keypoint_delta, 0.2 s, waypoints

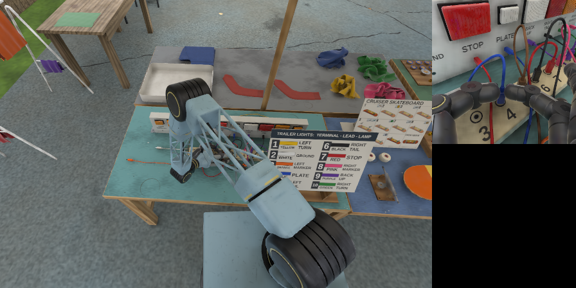R 3 1001 632, 62 33 71, 75 1 -66, 4, tips 0 -17 158, 30 95 177, 0 10 161, -30 94 176. Base. Head -2 57. Camera 1911, 0 83 55, 100 0 0

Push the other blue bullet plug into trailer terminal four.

R499504498503500497496500503t500510495i500500500m500484490r500500500 B500500500 E500500
